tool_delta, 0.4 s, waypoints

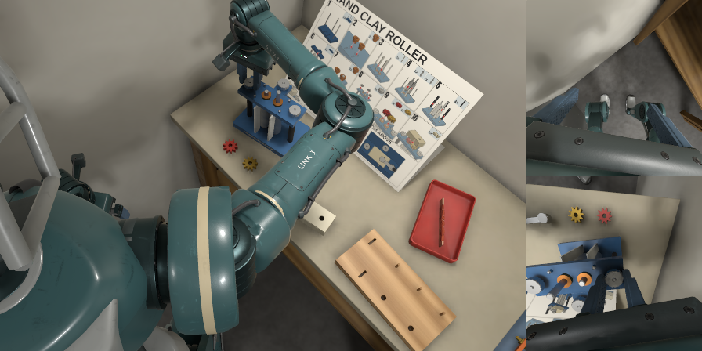R -7 823 658, 1 100 0, -87 0 49, 27. L -349 959 378, 2 99 17, 99 1 -13, 110. Base. Camera 981, 3 89 45, 100 -3 0

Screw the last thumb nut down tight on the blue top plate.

R500500500499500599494 L500500500 B500500500
